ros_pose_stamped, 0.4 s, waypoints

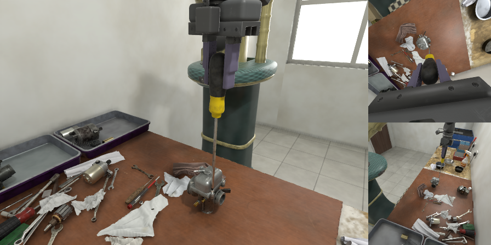R 583 309 347, 0 -2 -100, 19 98 -1, 33. Camera 924 500 437, -71 -57 -41, -61 79 -3
pose: {position: {x: 0.5825, y: 0.3089, z: 0.3469}, orientation: {x: 0.094, y: 0.996, z: -0.008, w: 0.003}}
gripper: {position: 0.0331}

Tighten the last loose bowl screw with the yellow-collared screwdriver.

pose: {position: {x: 0.5841, y: 0.3091, z: 0.3455}, orientation: {x: 0.383, y: 0.924, z: -0.008, w: 0.005}}
gripper: {position: 0.0235}
